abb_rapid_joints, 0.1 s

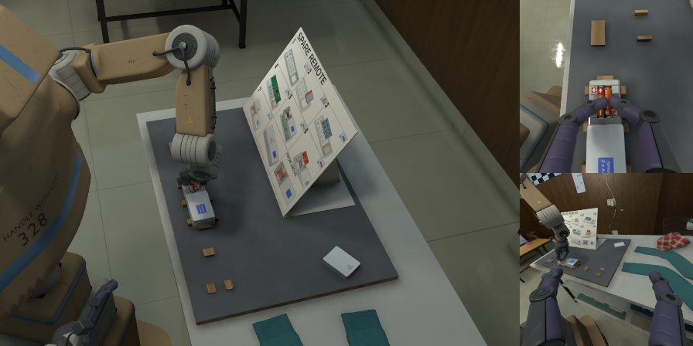R joints 11 68 14 142 -49 10 -167, 358 -195 1061, 49 82 -31, 80 -56 -21, 126, tips 0 -74 146, 0 74 147. L joints 117 11 -137 111 -72 26 26, 296 316 854, -27 45 -85, 85 52 0, 0, tips 0 12 146, 0 -4 144. Torso joints 437. Base. Camera 640 -684 2006, -12 68 -73, 97 23 5
T_ROB_R: MoveAbsJ [11.0,68.1,13.8,142.1,-48.8,9.7,-166.5], vmax, fine, tool0;
T_ROB_R: g_MoveTo 126.1;
T_ROB_R: Set_thumb [0.0,-74.4,146.1];
T_ROB_R: Set_index [0.0,73.6,146.7];
T_ROB_L: MoveAbsJ [117.4,10.9,-137.2,110.8,-71.9,26.0,25.7], vmax, fine, tool0;
T_ROB_L: g_MoveTo 0.0;
T_ROB_L: Set_thumb [0.0,11.8,146.3];
T_ROB_L: Set_index [0.0,-4.2,144.0];
Set_torso [436.7];
Set_base [0.0,0.0,0.0];

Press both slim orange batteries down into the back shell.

T_ROB_R: MoveAbsJ [11.1,68.2,13.8,142.0,-48.8,9.9,-166.5], vmax, fine, tool0;
T_ROB_L: MoveAbsJ [117.1,11.1,-137.1,111.3,-71.4,25.3,26.2], vmax, fine, tool0;
T_ROB_L: g_MoveTo 19.7;
T_ROB_L: Set_thumb [0.0,11.8,146.0];
T_ROB_L: Set_index [0.0,-25.2,152.0];
Set_base [-0.1,0.0,0.0];
